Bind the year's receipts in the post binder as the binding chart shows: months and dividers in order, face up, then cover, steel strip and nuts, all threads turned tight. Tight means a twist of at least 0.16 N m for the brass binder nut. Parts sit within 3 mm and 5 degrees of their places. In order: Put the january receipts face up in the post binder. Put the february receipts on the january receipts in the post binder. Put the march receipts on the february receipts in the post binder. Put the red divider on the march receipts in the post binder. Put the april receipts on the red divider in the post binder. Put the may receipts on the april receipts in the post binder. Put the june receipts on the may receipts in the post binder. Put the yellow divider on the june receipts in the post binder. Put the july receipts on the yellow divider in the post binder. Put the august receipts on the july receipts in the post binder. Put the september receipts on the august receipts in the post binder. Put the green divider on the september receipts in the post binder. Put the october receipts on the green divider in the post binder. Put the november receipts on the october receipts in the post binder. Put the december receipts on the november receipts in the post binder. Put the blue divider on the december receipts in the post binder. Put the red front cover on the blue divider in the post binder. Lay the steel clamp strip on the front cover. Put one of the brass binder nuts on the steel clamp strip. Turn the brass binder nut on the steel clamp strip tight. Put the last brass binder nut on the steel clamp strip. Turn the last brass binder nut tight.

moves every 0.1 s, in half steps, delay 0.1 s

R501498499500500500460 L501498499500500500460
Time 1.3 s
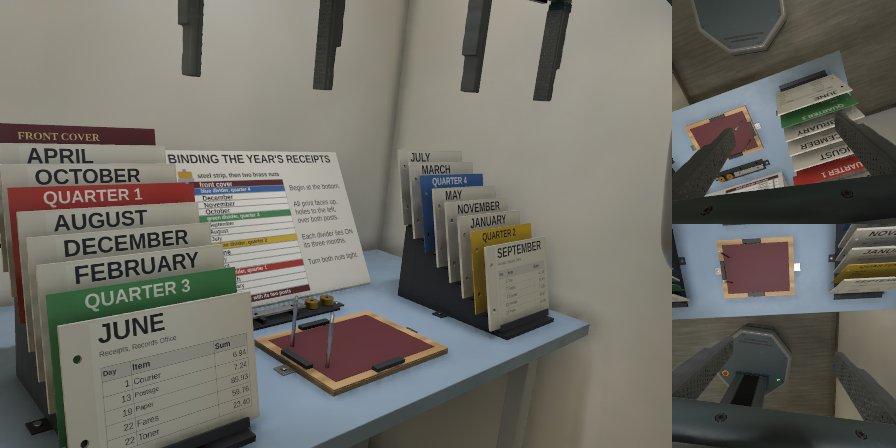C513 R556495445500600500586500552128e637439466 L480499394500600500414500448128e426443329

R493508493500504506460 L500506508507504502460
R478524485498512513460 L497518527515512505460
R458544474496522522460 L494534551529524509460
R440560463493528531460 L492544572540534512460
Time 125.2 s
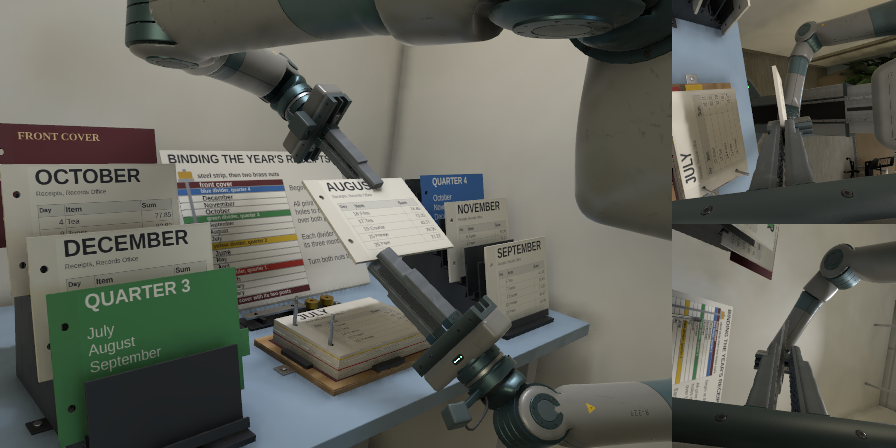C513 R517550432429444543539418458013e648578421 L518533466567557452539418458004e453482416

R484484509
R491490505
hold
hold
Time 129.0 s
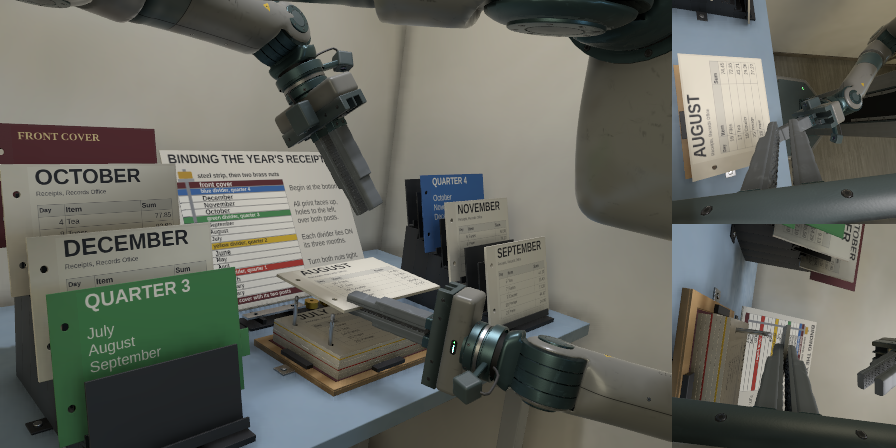C513 R510569437416497555502400498003e650573385 L514538442554584489559453435014e432472382

R503502503 L508502485504498502500
L504500499
hold
hold
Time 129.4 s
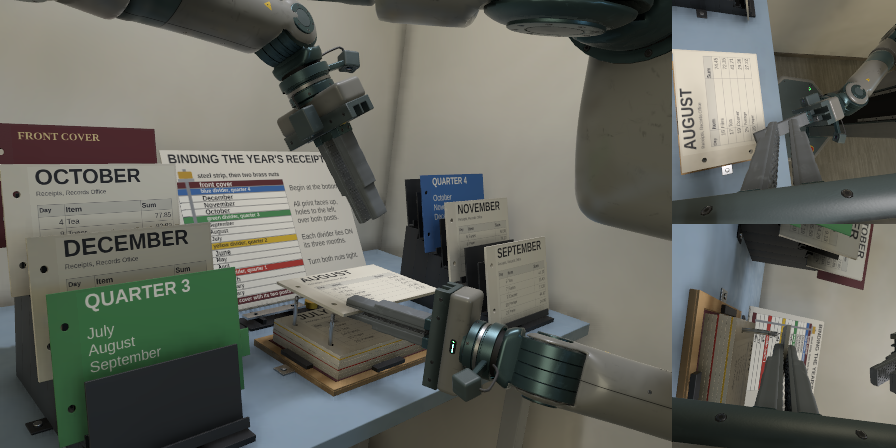C513 R510570438417500556500400500003e649572380 L515539438553585493561456434014e430472375

hold
hold
R501496499
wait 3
R503500497
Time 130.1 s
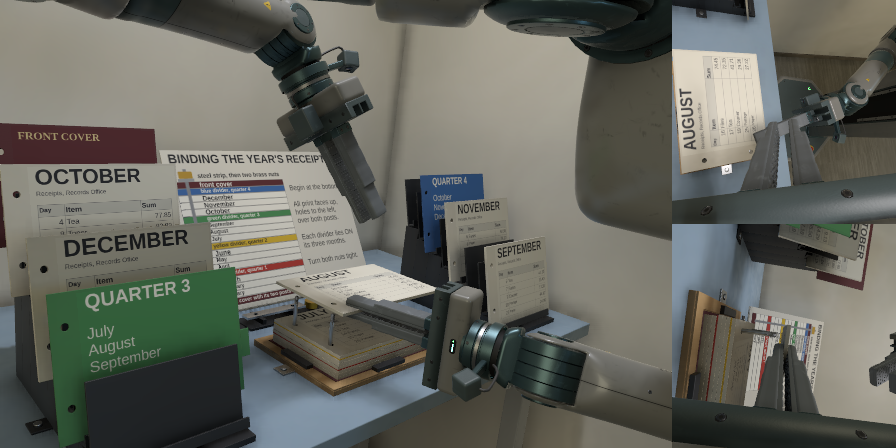C513 R510570437417500556500400500003e649572380 L515538438553585492561456434014e430472375

R503504500500500500500 L507498502
R503506500 L522498518501500501500e508492527
R503508500 L542498538503500503500
R503510500 L566500564505500506500
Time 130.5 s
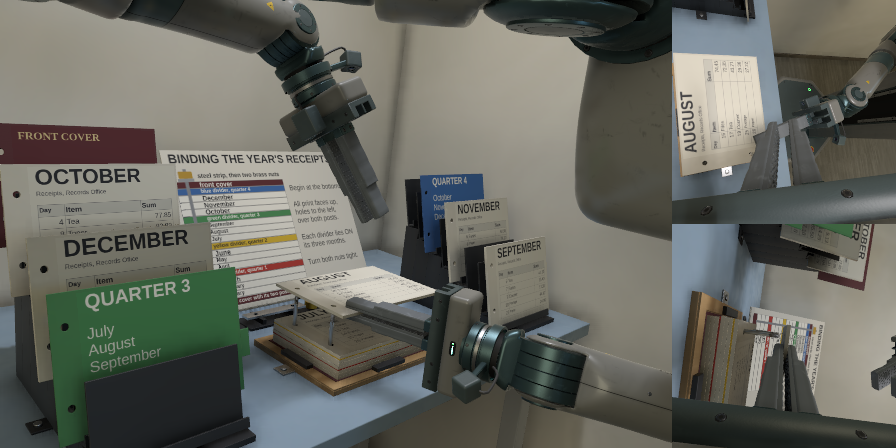C513 R510571437417500556500400500003e649572380 L517538440553585493561456434014e431472376

R503514500 L583502581507500507500
R503516500 L593502591510500508500
R503518500 L595502594510500508500e560490621
Re500502506 L595504594510500508500e569488618
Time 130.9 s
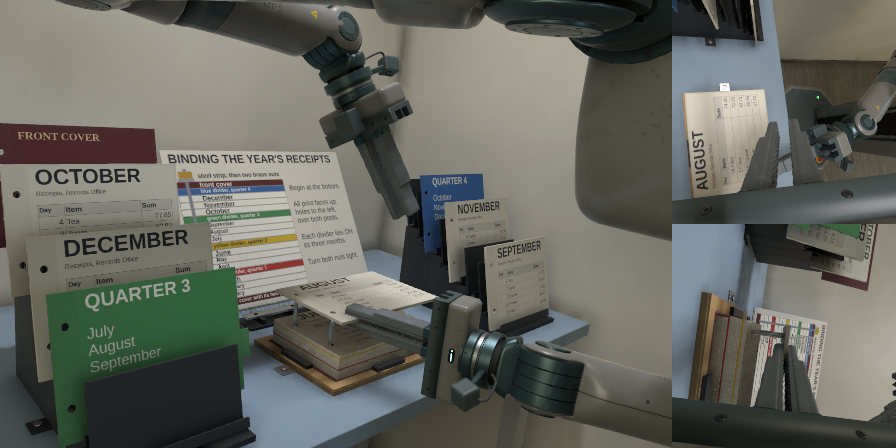C513 R510573437417500556500400500003e649572382 L530539453549587496562461432014e437471394

L597506593510500508500e576488615
L597508593510500508500e583494611
Re500500500 L597510593510500505500e585498604
L597512593508500506500
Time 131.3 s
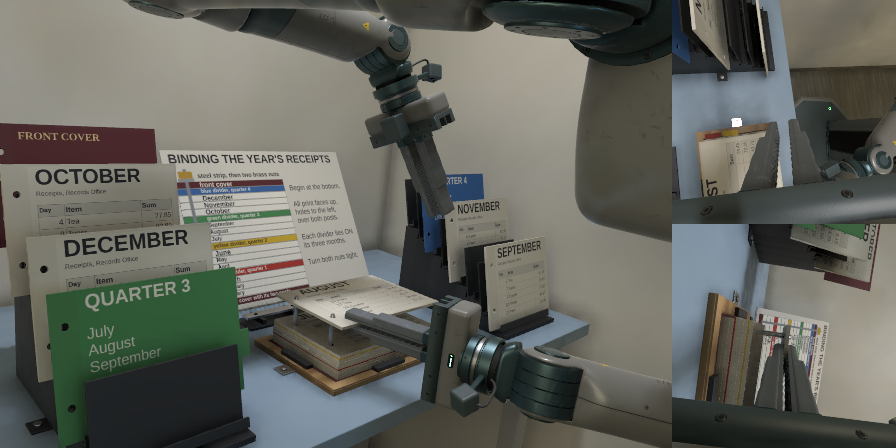C513 R510575437417500556500400500003e649573382 L546540470545589499564467430014e450469414

L597516593508498506500
L595520594508498506500
L593522591510498505500
L582522580
